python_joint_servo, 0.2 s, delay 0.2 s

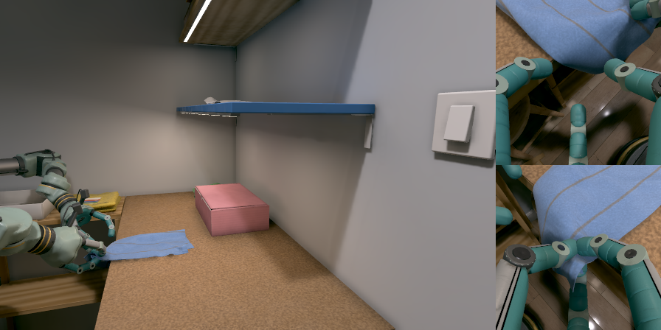R joints 99 43 -111 122 -156 41 -3, 548 -51 16, 58 58 -57, 41 -81 -41, 0, tips 0 -7 144, 7 1 143, -8 5 145. L joints 88 48 -99 125 -154 48 -16, 533 68 6, 58 -58 -57, -41 -81 41, 57, tips 0 36 147, 32 -18 147, -31 -18 147. Torso joints 155. Base. Camera 685 -880 385, 30 94 -17, 95 -31 1
right.servo_j([1.726, 0.743, -1.946, 2.132, -2.717, 0.714, -0.053])
right.gripper.move(0.000)
right.move_thumb(0.000, -0.007, 0.144)
right.move_index(0.007, 0.001, 0.143)
right.move_middle(-0.008, 0.005, 0.145)
left.servo_j([1.529, 0.835, -1.724, 2.189, -2.680, 0.829, -0.282])
left.gripper.move(0.057)
left.move_thumb(0.000, 0.036, 0.147)
left.move_index(0.032, -0.018, 0.147)
left.move_middle(-0.031, -0.018, 0.147)
torso.move(0.155)
base.move(0.000, 0.000, 0.000)

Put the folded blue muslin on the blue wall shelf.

right.gripper.move(0.015)
right.move_thumb(0.000, 0.009, 0.133)
right.move_index(-0.016, -0.009, 0.126)
right.move_middle(0.016, -0.010, 0.125)
left.servo_j([1.536, 0.811, -1.726, 2.115, -2.623, 0.782, -0.316])
left.gripper.move(0.058)
left.move_thumb(0.000, 0.037, 0.147)
left.move_middle(-0.032, -0.018, 0.147)
